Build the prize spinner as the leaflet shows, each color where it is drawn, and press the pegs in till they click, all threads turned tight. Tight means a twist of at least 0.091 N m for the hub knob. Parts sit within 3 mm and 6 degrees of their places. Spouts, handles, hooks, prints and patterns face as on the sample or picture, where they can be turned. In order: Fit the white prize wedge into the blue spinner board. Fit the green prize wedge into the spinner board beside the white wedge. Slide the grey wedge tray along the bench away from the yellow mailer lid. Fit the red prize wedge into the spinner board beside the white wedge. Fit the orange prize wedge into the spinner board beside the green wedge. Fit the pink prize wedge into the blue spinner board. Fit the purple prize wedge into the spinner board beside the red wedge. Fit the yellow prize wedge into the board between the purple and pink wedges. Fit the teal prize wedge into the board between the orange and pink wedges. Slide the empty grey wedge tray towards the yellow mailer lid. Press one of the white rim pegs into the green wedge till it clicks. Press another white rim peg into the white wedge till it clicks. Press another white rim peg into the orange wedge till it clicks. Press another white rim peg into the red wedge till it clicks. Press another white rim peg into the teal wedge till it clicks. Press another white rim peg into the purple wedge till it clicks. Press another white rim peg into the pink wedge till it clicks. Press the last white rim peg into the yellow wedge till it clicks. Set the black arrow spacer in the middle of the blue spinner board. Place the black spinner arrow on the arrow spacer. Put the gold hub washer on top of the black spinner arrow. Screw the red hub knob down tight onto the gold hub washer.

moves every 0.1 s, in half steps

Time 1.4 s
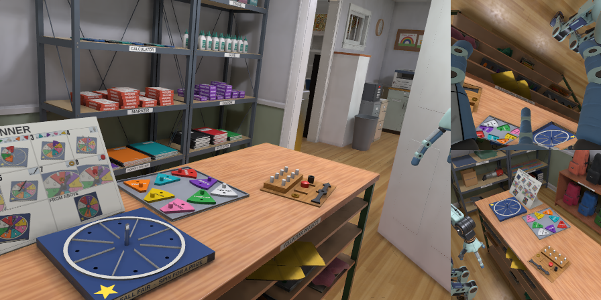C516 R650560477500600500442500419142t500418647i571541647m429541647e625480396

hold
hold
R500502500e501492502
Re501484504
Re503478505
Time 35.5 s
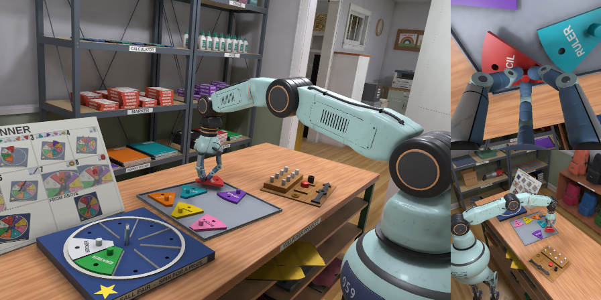C516 R493613562500600500400500502009t500487646i510506646m489506646e546529497

R476478453500468500500
R472482446500464500500
R471482445500462500500
R473484444500464500500
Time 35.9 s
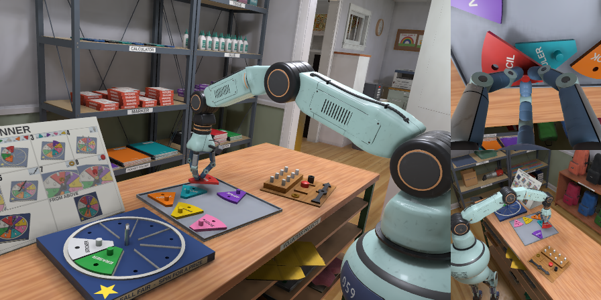C516 R487609550500600500403500475009t500487646i510506646m489506646e542519490

R472486446500464500500
R473488444500464500500
R473490444498464499500
R471490443498462499500
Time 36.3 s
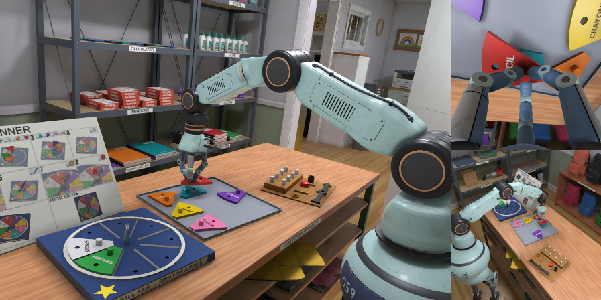C516 R481606538500600500413500450009t500487646i510506646m489506646e540512483

R471490443500462500500
R471490443500462500500
R471490443500462500500
R473492444500464500500
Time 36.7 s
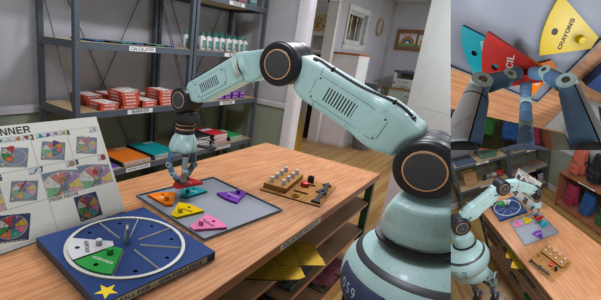C516 R475605526500600500431500427009t500487646i510506646m489506646e537507476

R471490443500464500500
R471492443498464499500
R471494443498462499500
R471494443500462500500
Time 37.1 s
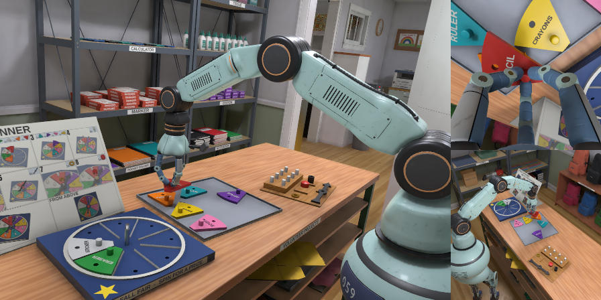C516 R469603513500600500454500411009t500487646i510506646m489506646e534505470

R471494443500464500500
R473496444500464500500
R473498444500462500500
R471498443500462500500
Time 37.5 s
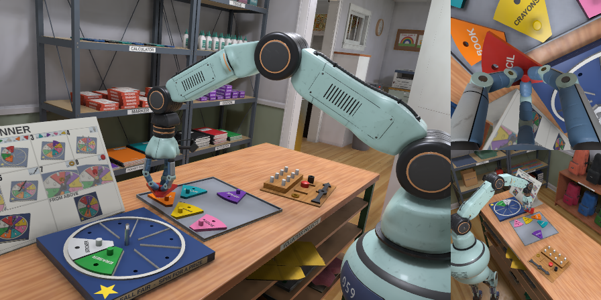C516 R463602501501600500481500402009t500487646i510506646m489506646e531503463

R471498443500464500500
R473498444499464502500
R472500441499462502500
R471502443500464500500
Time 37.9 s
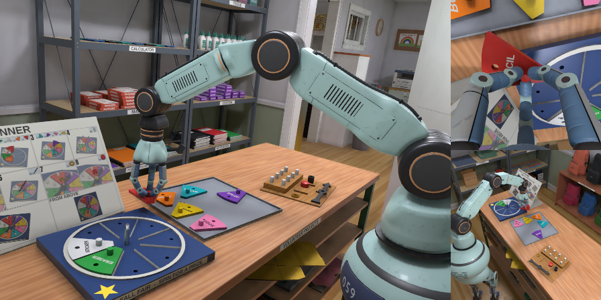C516 R456602489500600500509501400009t500487646i510506646m489506646e529503457

R471504443498464499500
R471502443498462499500
R471502443500462500500
R471506443500464500500
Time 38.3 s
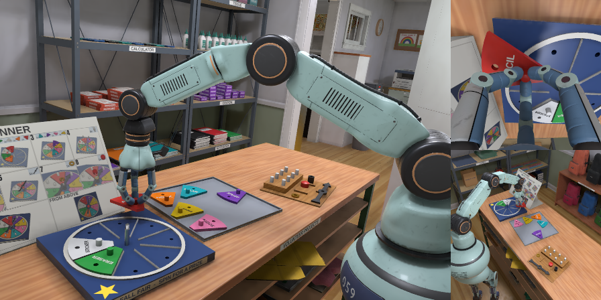C516 R450603476500600500536500407009t500487646i510506646m489506646e525505451

R471506443500464500500
R473506444500464500500
R473506444499464502500
R473508444499462502500
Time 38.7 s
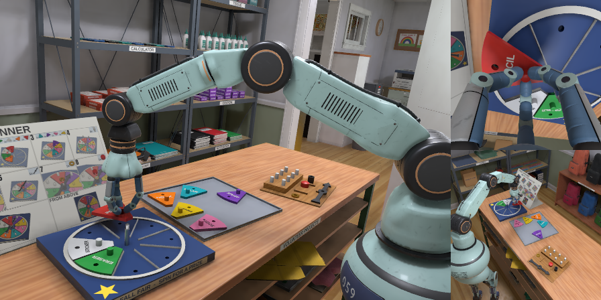C516 R444604464500600500560500420009t500487646i510506646m489506646e522509445

R472510446500464500500
R475514453500468500500
R479516458500474500500
R487516473500482500500
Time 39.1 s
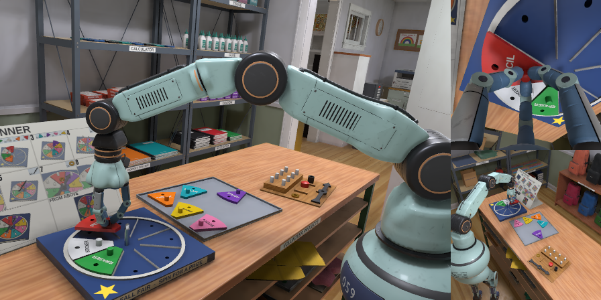C516 R439607454501600501576500436009t500487646i510506646m489506646e519514440

R493514488500490500500
R497508495
hold
hold
hold
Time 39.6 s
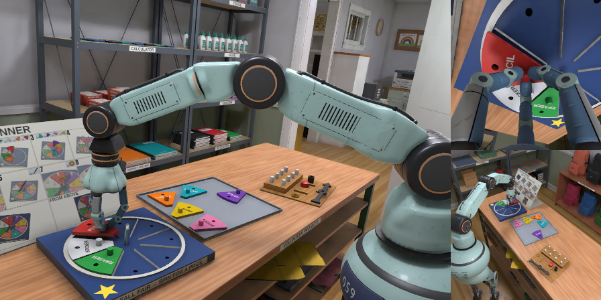C516 R438609453501600501578500438009t500487646i510506646m489506646e518516439

R502502501499502502500
R502506499499502504500
R502510499499502504500
R502514499499502504500
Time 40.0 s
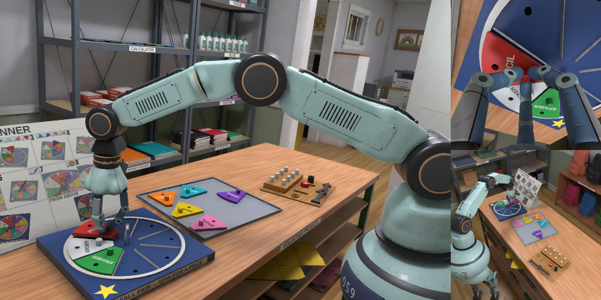C516 R439610453499600500578501437009t500487646i510506646m489506646e519515439

R502514499499502502500
R500512500
R498508499
R498504501
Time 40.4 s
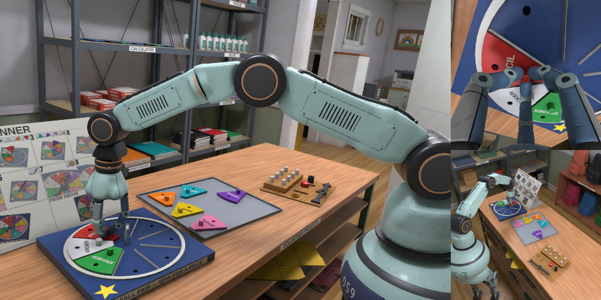C516 R439612453498600500577502436009t500487646i510506646m489506646e518515439

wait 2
Rt500507497i491495495m510495495
Rt500502499i497498498m503498498
Rt500499500i501501500m499500500
Rt500497500i503502500m497502500
Rt500495500i504502500m496502500
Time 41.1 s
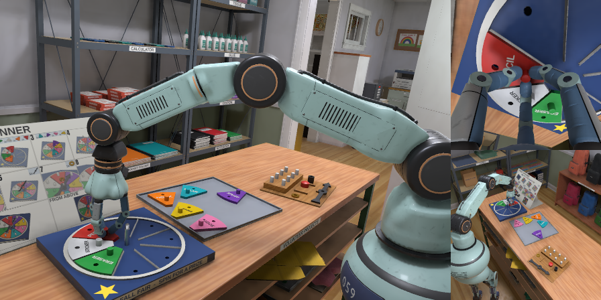C516 R439613453498600500577502436013t500485646i512507646m487508646e518515439

Rt500493500i506504500m495503500
Rt500495500
hold
R500498500
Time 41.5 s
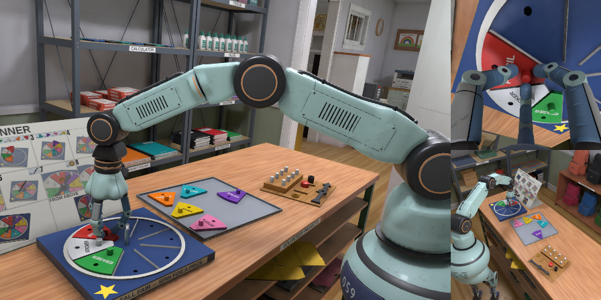C516 R439613453498600500577502436024t500479646i517510646m482510646e518515439

R501490502
R502482507
R510472524500502500500
R518468543501506498500
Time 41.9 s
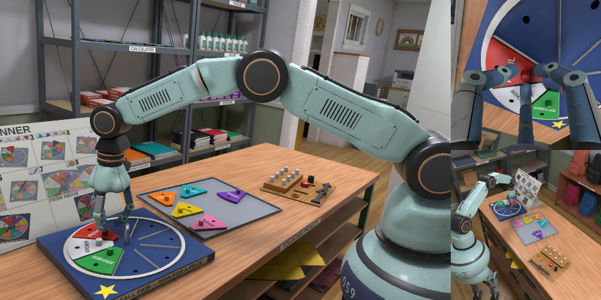C516 R440608456498600500576502435025t500479646i518511646m482510646e519513440

R528474567501506498500
R534484588500506500500
R538490597500508500500
R538492597501508498500
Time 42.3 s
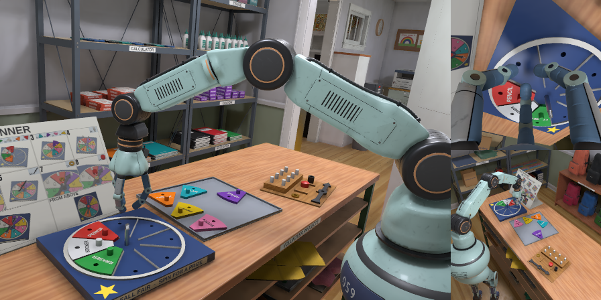C516 R448604475498600500573501431025t500479646i518511646m482510646e523507448

R539498599501508498500
R539500599501508498500
R539504599501508498500
R539508599501508498500
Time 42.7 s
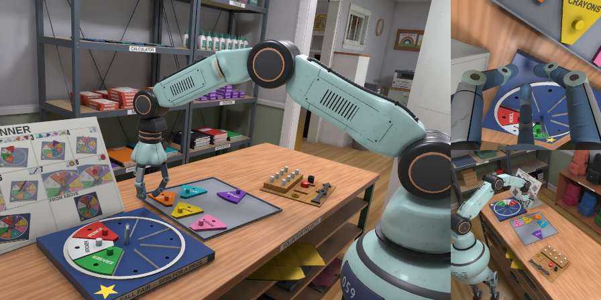C516 R456605497499600500568500427025t500479646i518511646m482510646e527508459

R540514598500508500500
R540518596500508500500
R533522583501506498500
R525526568501506498500
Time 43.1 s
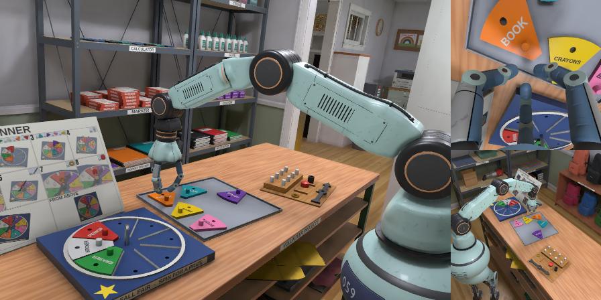C516 R464609516500600499564499424025t500479646i518511646m482510646e530512470

R516522544
R510516524502502501500
R504510507
hold
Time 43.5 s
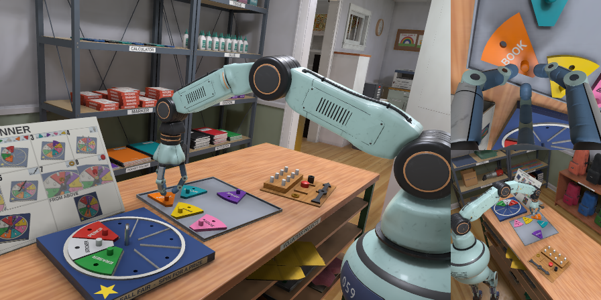C516 R466612521500600500563500422025t500479646i518511646m482510646e531516474

hold
hold
R499502502
R499506502
R499512504
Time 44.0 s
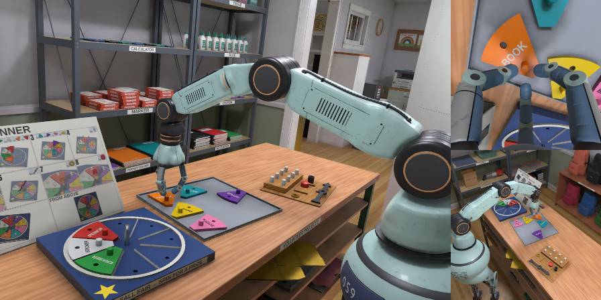C516 R466613521500600500563500423025t500479646i518511646m482510646e531517474

R499516504
R499520504
R499518502t500504500i497498500m504498500
R500514500
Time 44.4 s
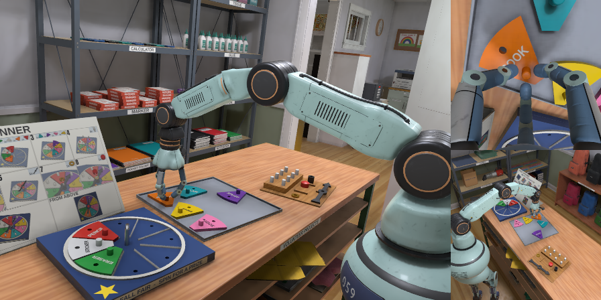C516 R466616522500600500563500423024t500480646i518510646m483510646e530520475

R500508500i497498500
R500504500t500504500i496498500m504498500
Rt500504500i496498500m504498500
Ri496498500m504498500
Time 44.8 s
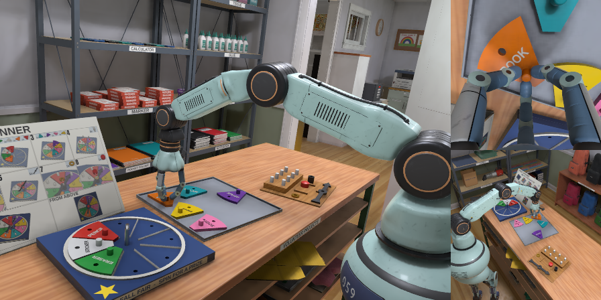C516 R466618522500600500563500423014t500485646i513508646m487508646e530520475

Rt500504500i496498500m504498500
Rt500500499i499499499m501499499
Rt500504498i494496497m506496497
Rt500508496i489494493m511493493
R500494500t500510495i487493492m513493492
